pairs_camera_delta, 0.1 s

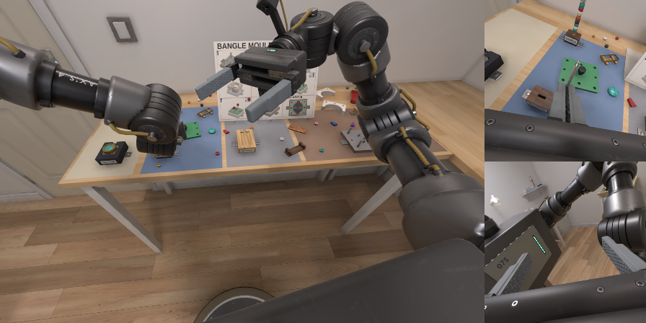R -24 -91 272, -71 63 -33, -67 -44 60, 110. L -239 -96 592, -29 -22 93, 94 -26 23, 3. Base. Head -15 48. Camera 489, 0 -66 -75

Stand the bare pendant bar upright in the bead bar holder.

R: position x=+0 y=+0 z=+0 | L: position x=-4 y=+0 z=+0 rotation rx=-0.1 ry=+0.1 rz=+0.1 grip=-3
